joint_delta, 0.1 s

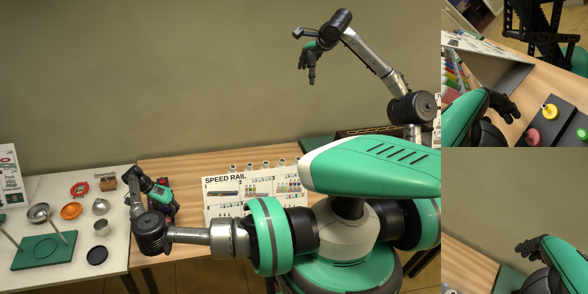R joints 137 16 -78 63 -94 106 -130, 496 -58 606, 0 0 -100, 100 -9 0, 96, tips 15 -12 123, 21 106 124, 4 106 125, -13 107 122, -28 104 102. L joints 61 77 -67 67 120 -96 -120, 383 493 90, 1 -1 -100, 29 96 -1, 43, tips 15 -18 124, 24 -76 125, 6 -76 125, -10 -40 66, -22 -39 60. Torso joints 280. Base. Camera -334 378 1049, 74 -12 -66, -16 -99 0

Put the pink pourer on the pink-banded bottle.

L492501498502501509496499t500500500i500500500m500500500r500500500l500500500 B500500500
